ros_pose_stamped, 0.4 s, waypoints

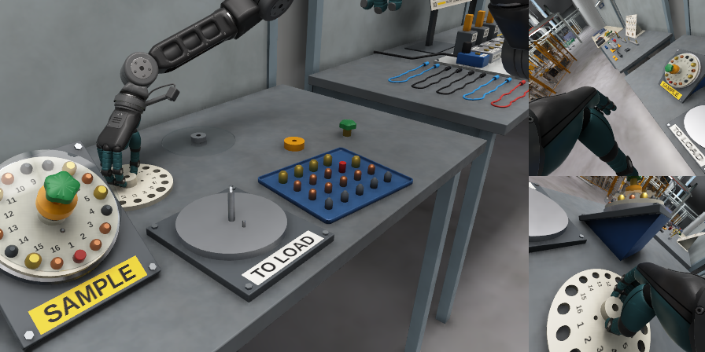R 570 -443 29, 0 0 -100, 93 36 0, 32, tips 15 22 124, 24 70 125, 6 69 125, -10 40 63. L 499 94 436, 0 0 -100, -100 0 0, 96, tips 15 12 123, 21 -106 124, 4 -106 125, -13 -107 122. Base. Camera 1038 378 507, -65 -60 -47, -68 73 1
right_pose: {position: {x: 0.5704, y: -0.4426, z: 0.0286}, orientation: {x: 0.564, y: 0.825, z: -0.001, w: 0.001}}
right_gripper: {position: 0.0318}
right_thumb: {thumb_x: 0.0151, thumb_y: 0.0225, thumb_z: 0.1240}
right_index: {index_x: 0.0238, index_y: 0.0699, index_z: 0.1252}
right_middle: {middle_x: 0.0061, middle_y: 0.0687, middle_z: 0.1250}
right_ring: {ring_x: -0.0102, ring_y: 0.0405, ring_z: 0.0633}
left_pose: {position: {x: 0.4989, y: 0.0942, z: 0.4357}, orientation: {x: -0.707, y: 0.707, z: 0.000, w: 0.000}}
left_gripper: {position: 0.0960}
left_thumb: {thumb_x: 0.0151, thumb_y: 0.0120, thumb_z: 0.1231}
left_index: {index_x: 0.0211, index_y: -0.1057, index_z: 0.1242}
left_middle: {middle_x: 0.0040, middle_y: -0.1062, middle_z: 0.1253}
left_ring: {ring_x: -0.0125, ring_y: -0.1069, ring_z: 0.1215}
base: {forward: 0.0000, left: 0.0000, turn_left: 0.000}

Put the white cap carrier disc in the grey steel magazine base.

right_pose: {position: {x: 0.5693, y: -0.4283, z: 0.0943}, orientation: {x: 0.630, y: 0.776, z: -0.002, w: 0.003}}
right_gripper: {position: 0.0162}
right_thumb: {thumb_x: 0.0171, thumb_y: 0.0493, thumb_z: 0.1162}
right_index: {index_x: 0.0219, index_y: 0.0562, index_z: 0.1218}
right_middle: {middle_x: 0.0053, middle_y: 0.0548, middle_z: 0.1203}
right_ring: {ring_x: -0.0102, ring_y: 0.0415, ring_z: 0.0586}
left_pose: {position: {x: 0.4988, y: 0.0940, z: 0.4356}, orientation: {x: -0.707, y: 0.707, z: 0.000, w: 0.000}}
